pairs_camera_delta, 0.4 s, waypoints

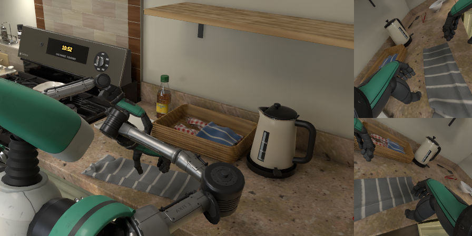R -81 150 1136, -2 84 54, 90 -21 37, 47, tips 15 16 124, 21 78 125, 3 78 125, -13 79 121, -27 81 109. L -145 63 1316, 2 96 30, -100 2 -1, 49, tips 15 -15 125, 21 -79 125, 4 -79 126, -12 -79 122, -27 -81 110. Base. Camera 1638, 4 -91 -42

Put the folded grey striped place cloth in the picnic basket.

R: position x=-42 y=+15 z=+55 rotation rx=-1.5 ry=+23.2 rz=+11.9 grip=+1 thumb thumb_x=+1 thumb_y=+0 thumb_z=+0 index index_x=+0 index_y=+0 index_z=+0 middle middle_x=+0 middle_y=-1 middle_z=+0 ring ring_x=+0 ring_y=-1 ring_z=+0 little little_x=+0 little_y=-1 little_z=+0 | L: position x=+38 y=+47 z=-3 rotation rx=-1.4 ry=+23.1 rz=+11.0 grip=+1 thumb thumb_x=+0 thumb_y=-1 thumb_z=+0 index index_x=+0 index_y=+0 index_z=+0 middle middle_x=+0 middle_y=-1 middle_z=+0 ring ring_x=+0 ring_y=+0 ring_z=+0 little little_x=-1 little_y=+0 little_z=+0 | base forward=+0 left=+0 turn_left=+0.0
